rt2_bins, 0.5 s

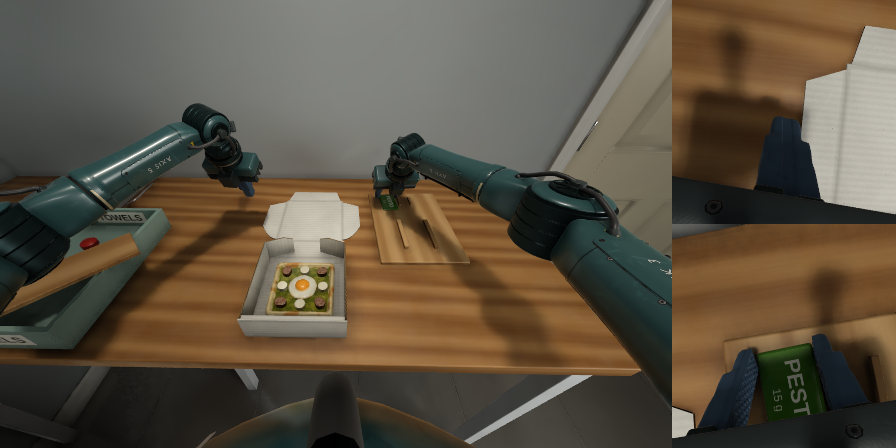R 736 -152 925, 51 3 -86, 5 -100 0, 45. L 653 221 987, 40 -5 -92, -13 -99 0, 0. Base. Head 0 40. Camera 114 0 1330, 77 0 -64, 0 -100 0

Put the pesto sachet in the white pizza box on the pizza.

0 127 128 142 128 127 127 157 128 128 128 128 128 128 254 128 128 128 128 128
